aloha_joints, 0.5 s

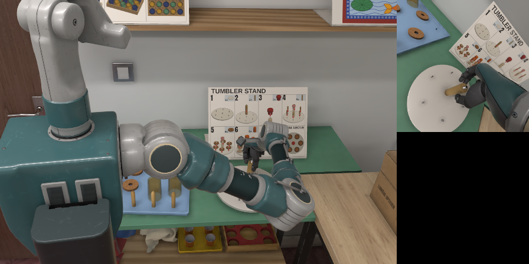R joints -15 58 18 87 69 -56 -20, 440 -527 1026, -3 -1 -100, 100 7 -3, 33, tips 15 23 124, 23 71 125, 6 71 125, -10 40 65, -21 39 60. Torso joints 917. Base. Camera -535 -111 1867, 81 -18 -56, -19 -98 4
[-0.255, 1.005, 0.319, 1.513, 1.210, -0.970, -0.350, 0.34, 0.015, 0.023, 0.124, 0.023, 0.071, 0.125, 0.006, 0.071, 0.125, -0.010, 0.040, 0.065, -0.021, 0.039, 0.060, 0.917, 0.000, 0.000, 0.000]

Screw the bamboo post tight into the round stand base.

[0.298, 1.034, -0.045, 0.967, 1.624, -1.508, -1.575, 0.35, 0.015, 0.023, 0.124, 0.023, 0.071, 0.125, 0.006, 0.072, 0.125, -0.010, 0.040, 0.065, -0.021, 0.039, 0.060, 0.917, 0.000, 0.000, 0.000]
